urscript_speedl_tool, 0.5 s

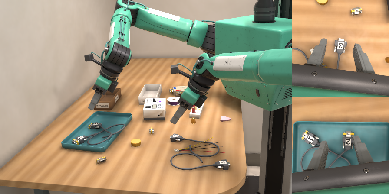R -220 445 1138, -52 85 6, 13 1 99, 48. L 74 463 1018, -49 85 20, 40 1 92, 50. Base. Camera 557, -2 36 93, 100 7 0

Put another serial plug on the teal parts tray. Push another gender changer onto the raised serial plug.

speedl(in_tool([-0.012, -0.116, -0.032, 0.67, -0.18, -1.26]), a=5) # right
rq_move(144) # right
speedl(in_tool([-0.029, 0.005, 0.043, 0.01, 0.01, -0.02]), a=5) # left
rq_move(139) # left
set_base([0.000, 0.000, 0.000])
